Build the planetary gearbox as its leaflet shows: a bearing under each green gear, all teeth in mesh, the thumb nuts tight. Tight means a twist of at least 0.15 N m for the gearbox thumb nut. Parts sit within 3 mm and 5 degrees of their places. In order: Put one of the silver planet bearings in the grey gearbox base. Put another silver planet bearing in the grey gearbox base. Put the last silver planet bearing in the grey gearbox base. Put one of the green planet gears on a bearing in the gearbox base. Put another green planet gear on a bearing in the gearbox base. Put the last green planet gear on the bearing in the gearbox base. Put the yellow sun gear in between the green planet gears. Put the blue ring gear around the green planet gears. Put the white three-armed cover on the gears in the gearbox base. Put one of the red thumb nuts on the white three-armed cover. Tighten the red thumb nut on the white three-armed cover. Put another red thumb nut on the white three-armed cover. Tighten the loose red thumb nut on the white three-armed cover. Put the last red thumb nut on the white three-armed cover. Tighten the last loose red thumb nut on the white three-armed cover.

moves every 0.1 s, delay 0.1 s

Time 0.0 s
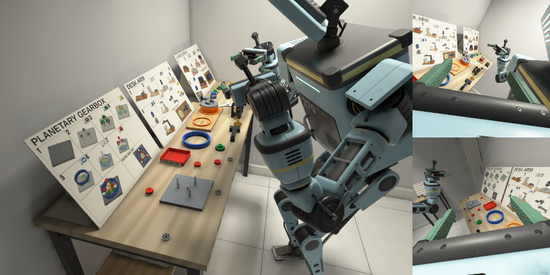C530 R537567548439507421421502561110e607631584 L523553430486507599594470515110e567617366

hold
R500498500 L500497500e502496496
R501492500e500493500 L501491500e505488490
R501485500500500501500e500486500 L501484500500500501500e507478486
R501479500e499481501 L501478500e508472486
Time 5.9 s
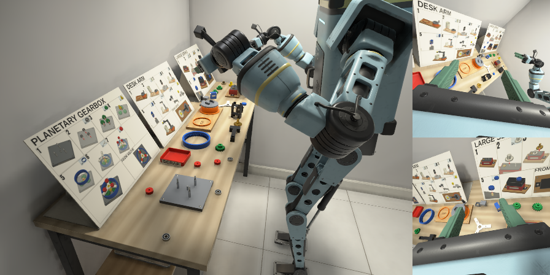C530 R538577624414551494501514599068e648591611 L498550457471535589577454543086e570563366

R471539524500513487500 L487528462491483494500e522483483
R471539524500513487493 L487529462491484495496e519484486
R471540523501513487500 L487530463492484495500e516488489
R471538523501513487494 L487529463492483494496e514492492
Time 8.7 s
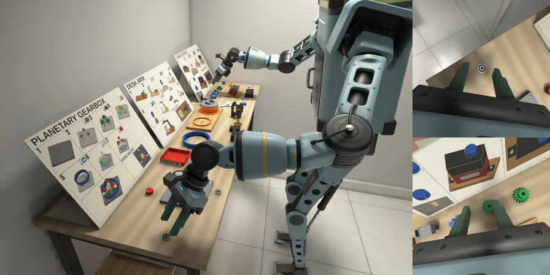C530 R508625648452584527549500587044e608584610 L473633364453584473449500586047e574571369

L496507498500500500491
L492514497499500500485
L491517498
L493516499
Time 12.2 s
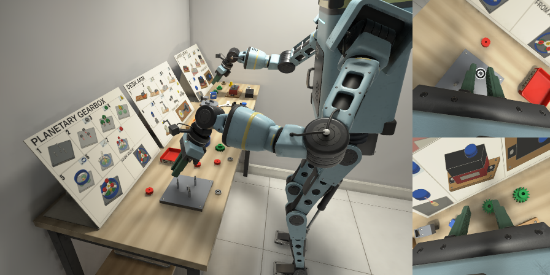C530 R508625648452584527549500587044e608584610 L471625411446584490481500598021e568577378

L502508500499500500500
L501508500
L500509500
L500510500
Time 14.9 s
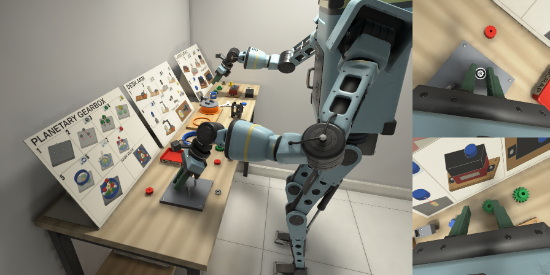C530 R508625648452584527549500587044e608584610 L471638411447584490481500598021e569582381

hold
L500501500
hold
hold
R500500500 L500501500500500499514
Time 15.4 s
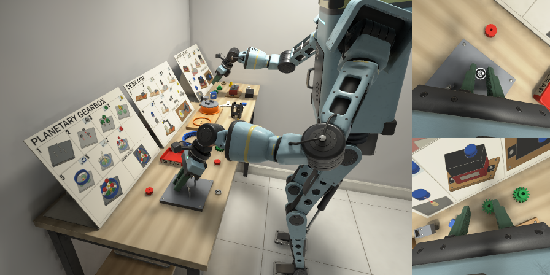C530 R509625648452584527549500587044e608584610 L472639411446584490481500598021e569583381

L500501500500500499508
hold
hold
L500496499
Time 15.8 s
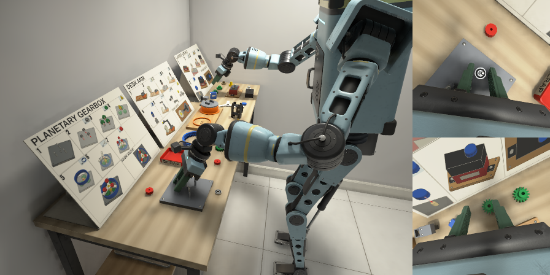C530 R509625648452584527549500587044e608584610 L472639411447584490481500598029e569582382

L500488499
L501476500500501500500
L504466501500503500500
L516468499500506499508
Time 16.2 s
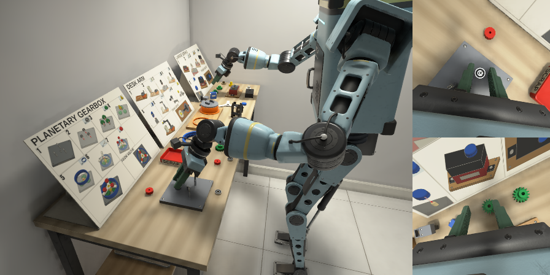C530 R508625648452584527549500587044e608584610 L472634411447584490482500598029e569581380

L532483497500510498500
L545497496500512498509
L549504495500513498500
L548509496500513498503
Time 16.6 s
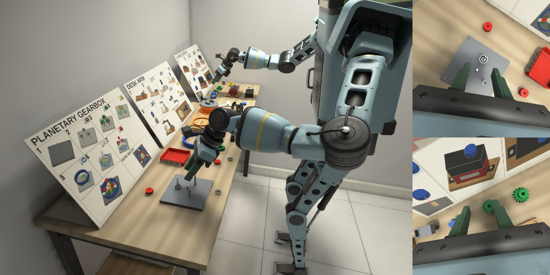C530 R508625648452584527549500587044e608584610 L484626410448585497494500600043e576571368

L545512497500513498500
L537512497500511498500
L526510498501507498500
L514507499501504499500
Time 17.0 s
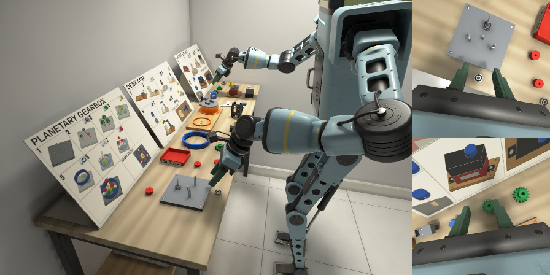C530 R509625648452584527549500587044e608584610 L503630409450586506513501599046e585557358

L506504499
hold
hold
L498507500500500500492
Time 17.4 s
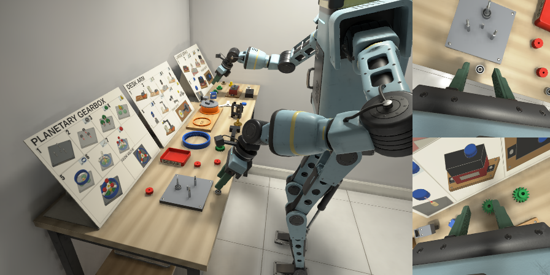C530 R509625648452584527549500587044e608584610 L507632409451587508516500599046e586554356

L496515501500500500485
L496519501
L496518500
L498516500
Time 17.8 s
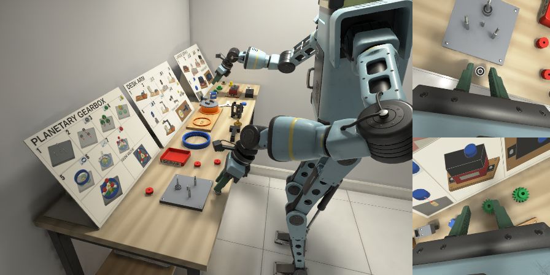C530 R509625648452584527549500587044e608584610 L505637409451587508516500599031e587560358

L499513500
L500507500
hold
hold
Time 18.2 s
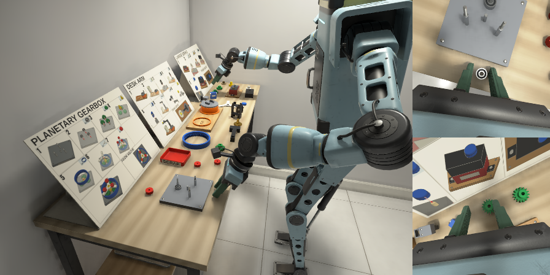C530 R508625648452584527549500587044e608584610 L505642409451587508516500599031e588565360

L500500500500500500478
hold
hold
hold
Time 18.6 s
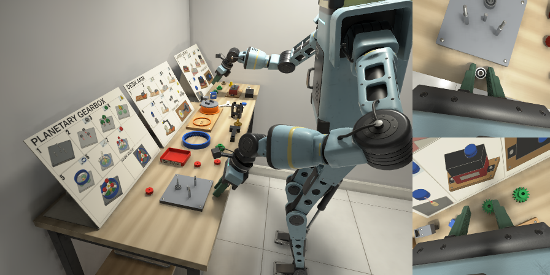C530 R508625648452584527549500587044e608584610 L505642409451587508516500599021e588565360

hold
hold
L500492500
L499482500500499500500
L497469499499496500500
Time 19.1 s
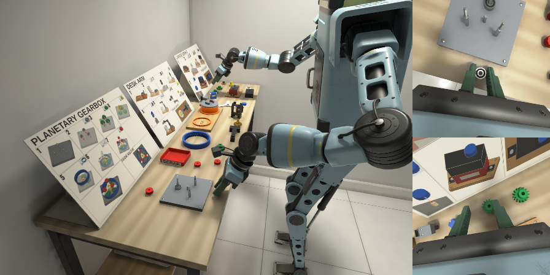C530 R508625648452584527549500587044e608584610 L505640409451587508516500599021e588564360

L494461498499492500500
L487460496500488500500
L480466493500485500500
L468480489500484500500
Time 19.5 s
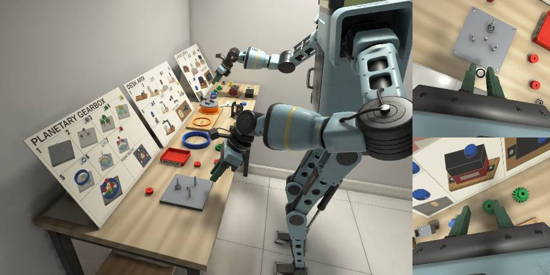C530 R509625648452584527549500587044e608584610 L501624407450587501502500600021e585557358

R500500500 L459493487500484500500
L463504489500486500500
L472510491499489501500
L482514494499491501500
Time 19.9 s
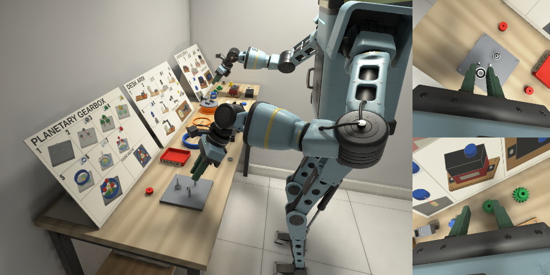C530 R508625648453584527549500587044e608584610 L486622402451587490481500598021e578567365

L490514496500493500500
L496509498
hold
hold
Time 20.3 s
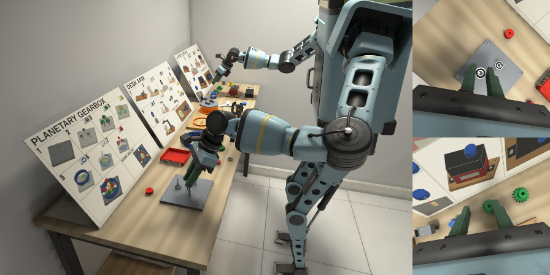C530 R509625648452584527549500587044e608584610 L482627401452587486473500596021e575573370

hold
L500503500
L501507499500500501500
L501510499
L500509499
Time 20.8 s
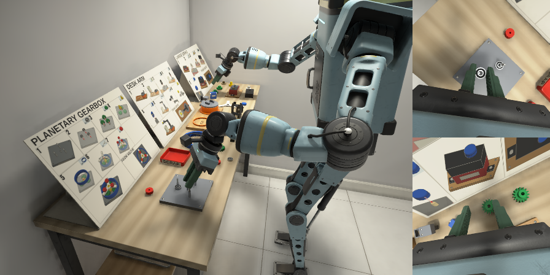C530 R509625648452584527549500587044e608584610 L482628401452587486473500596021e576574370

L500509500
L500508500
L500505500
hold
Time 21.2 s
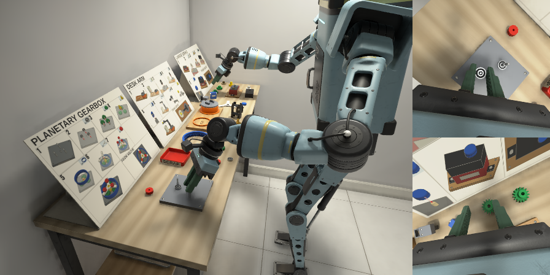C530 R509625648452584527549500587044e608584610 L482632401452586486473500596021e576575371

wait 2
L500501500
hold
L501503501
L501503501
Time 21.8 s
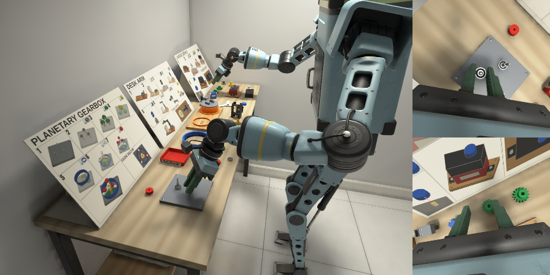C530 R509625648452584527549500587044e608584610 L482633401452586486473500596021e576576371

L500504500
L500503500
L500504500
L500505500
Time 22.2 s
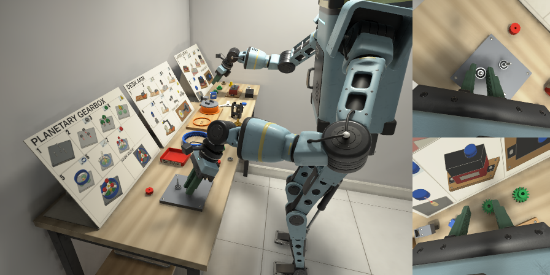C530 R509625648452584527549500587044e608584610 L482634401451586486473500596021e576576371

L500505500
L500505500
L500505500
L500505500
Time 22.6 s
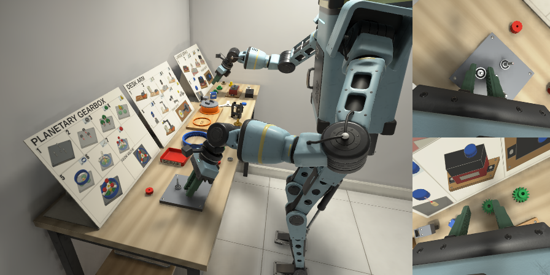C530 R509625648452584527549500587044e608584610 L482636401452586486473500596021e576577372

L500505500
L500505500
L500505500
L500505500
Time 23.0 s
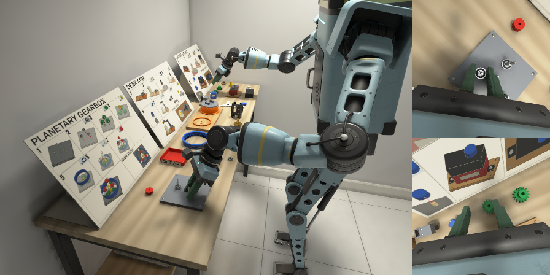C530 R509625648452584527549500587044e608584610 L482638401451586486473500596021e577578373

hold
hold
L501501500500500499515
L501501500500500499508
